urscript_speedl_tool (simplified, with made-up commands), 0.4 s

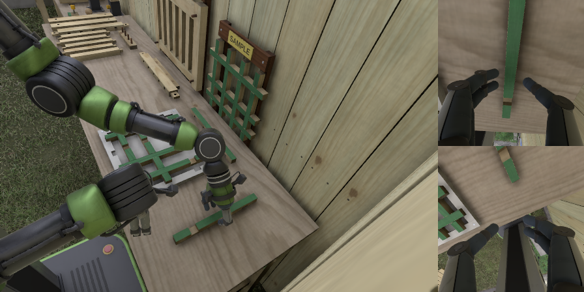R -121 589 295, -1 100 0, 19 0 -98, 41, tips 0 -30 145, 12 28 146, -12 29 147. L 66 669 359, 0 100 0, 54 0 -84, 40, tips 0 29 145, 12 -28 147, -12 -28 147. Base. Camera 721, 8 73 68, 99 -11 0

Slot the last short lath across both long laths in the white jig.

right: speedl(in_tool([-0.001, -0.001, 0.002, 0.00, 0.00, 0.00]), a=5)
right: rq_move(173)
right: set_thumb([0.000, 0.000, 0.000])
right: set_index([0.000, 0.000, 0.000])
right: set_middle([0.000, 0.000, 0.000])
left: speedl(in_tool([0.002, -0.001, 0.020, 0.00, 0.00, 0.00]), a=5)
left: rq_move(183)
left: set_thumb([0.000, -0.012, 0.000])
left: set_index([0.000, 0.010, 0.001])
left: set_middle([0.000, 0.010, 0.001])
set_base([0.000, 0.000, 0.000])
